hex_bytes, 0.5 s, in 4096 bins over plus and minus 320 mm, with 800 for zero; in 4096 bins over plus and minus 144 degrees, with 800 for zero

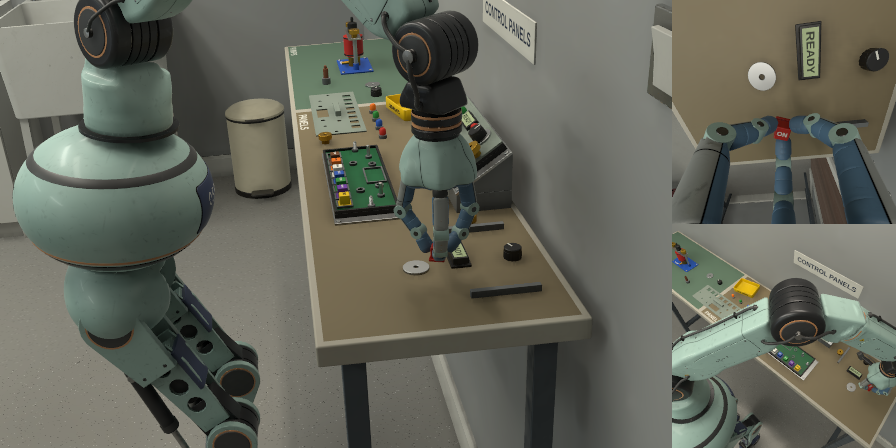R 96 483 926, 0 100 -1, 85 0 -53, 15, tips 0 -16 145, 13 8 145, -14 7 145. Base. Camera 542, -3 43 90, 100 7 0

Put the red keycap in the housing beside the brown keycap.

A1F58E79280180590BFF2800800800800800800800800800800800800
